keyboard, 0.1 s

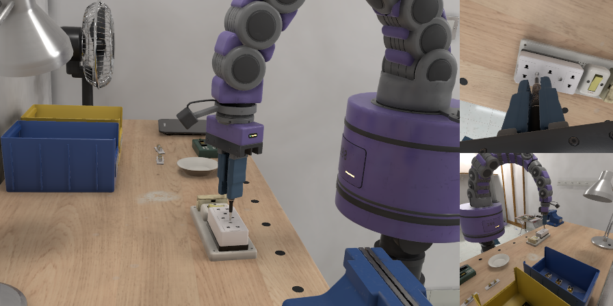R 21 325 846, 0 100 0, -62 0 79, 14. Base. Camera 443, 2 29 96, 100 -6 0

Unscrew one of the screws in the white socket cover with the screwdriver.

> f3 x9
